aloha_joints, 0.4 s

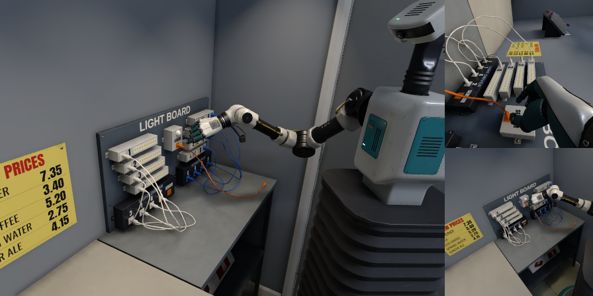R joints 16 42 106 54 -50 -62, 585 -387 269, 73 -28 -63, 49 85 19, 13, tips 16 28 124, 15 67 126, 7 44 74, -10 40 66, -21 39 59. Torso joints 457. Base. Camera 552 733 701, -8 -92 -38, -100 6 6
[0.273, 0.735, 1.854, 0.942, -0.878, -1.086, 0.13, 0.016, 0.028, 0.124, 0.015, 0.067, 0.126, 0.007, 0.044, 0.074, -0.010, 0.040, 0.066, -0.021, 0.039, 0.059, 0.457, 0.000, 0.000, 0.000]

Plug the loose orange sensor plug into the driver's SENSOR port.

[0.267, 0.741, 1.865, 0.942, -0.879, -1.073, 0.13, 0.015, 0.028, 0.124, 0.015, 0.066, 0.126, 0.007, 0.044, 0.074, -0.010, 0.040, 0.066, -0.021, 0.039, 0.059, 0.457, 0.000, 0.000, 0.000]
